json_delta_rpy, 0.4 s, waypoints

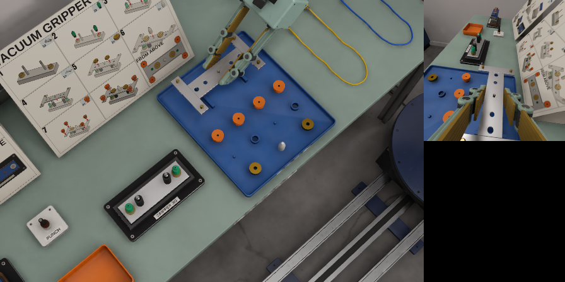R 674 -528 101, 73 -1 -68, -1 -100 0, 43. Base. Camera 1113 -64 1301, -24 -27 -93, -75 66 0

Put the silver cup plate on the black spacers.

{"arm": {"position": {"x": 144.4, "y": 53.5, "z": 17.1}, "rotation": {"roll": -0.1, "pitch": -0.1, "yaw": 0.1}, "grip": 0.19}, "base": {"forward": 0.0, "left": -0.1, "turn_left": 0.0}}
